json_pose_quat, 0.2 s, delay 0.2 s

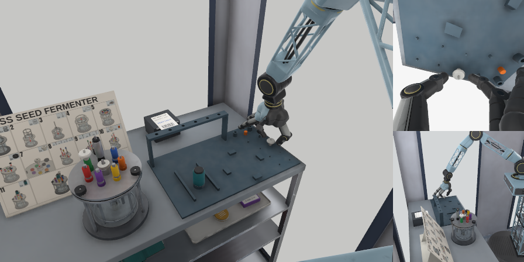R 797 -137 52, 17 -18 -97, 80 60 3, 45, tips 0 -35 176, 30 124 157, 0 33 178, -30 125 157. Camera 2 285 690, 81 -12 -58, -16 -99 -1
{"arm": {"position": [0.797, -0.137, 0.052], "rotation": [0.120, 0.445, 0.887, -0.044], "gripper": 0.045, "thumb": [0.000, -0.035, 0.176], "index": [0.030, 0.124, 0.157], "middle": [0.000, 0.033, 0.178], "ring": [-0.030, 0.125, 0.157]}}

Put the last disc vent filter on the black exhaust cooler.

{"arm": {"position": [0.800, -0.139, 0.042], "rotation": [0.122, 0.444, 0.887, -0.043], "gripper": 0.044, "middle": [0.000, 0.032, 0.178]}}
